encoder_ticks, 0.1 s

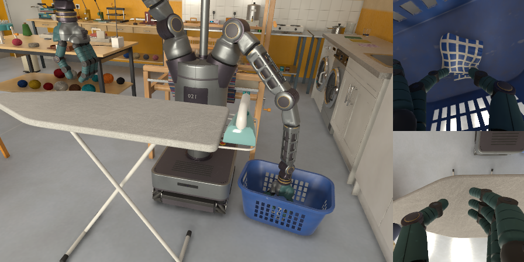R joints 32 16 12 105 -27 55 -96, 561 -484 984, 0 0 -100, 0 100 0, 60, tips 0 -45 232, 37 42 235, 0 43 235, -37 43 235. L joints 72 109 -10 48 -126 -3 -61, 179 610 44, 2 3 -100, 49 87 4, 57, tips 0 44 232, 37 -161 210, 0 -41 234, -37 -164 206. Torso joints 16. Camera 1642 345 1340, -87 -19 -46, -23 97 3
2414,2224,2187,3245,1745,2679,958,60,0,-45,232,37,42,235,0,43,235,-37,43,235,2873,3289,1934,2593,619,2011,1352,57,0,44,232,37,-161,210,0,-41,234,-37,-164,206,16

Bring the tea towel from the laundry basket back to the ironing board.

2414,2225,2187,3245,1745,2679,957,60,0,-46,232,37,42,235,0,43,235,-37,43,235,2854,3304,1899,2570,633,1996,1374,58,0,44,232,37,-165,206,0,-41,235,-37,-165,206,16
